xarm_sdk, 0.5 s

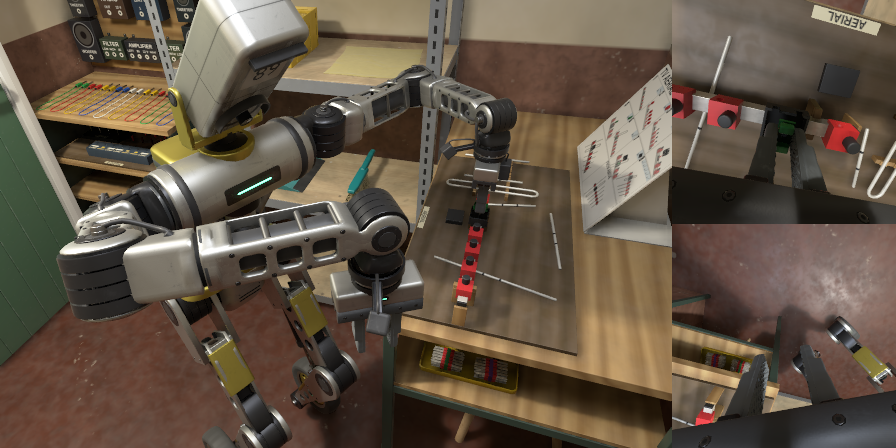R 455 -50 1011, 0 0 -100, -54 -84 0, 35. L 325 426 929, 0 0 -100, -46 89 0, 15. Base. Camera 743 -359 1547, -60 52 -61, 68 73 -5
right.set_servo_cartesian([455.1, -49.9, 1010.6, -180.0, 0.0, -32.5])
right.set_gripper_position(268)
left.set_servo_cartesian([324.9, 426.3, 928.7, 179.9, 0.0, -152.8])
left.set_gripper_position(114)
base.move(0.0, 0.0, 0.0)

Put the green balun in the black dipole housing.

left.set_servo_cartesian([325.0, 426.6, 906.0, 180.0, 0.1, -152.7])
left.set_gripper_position(0)
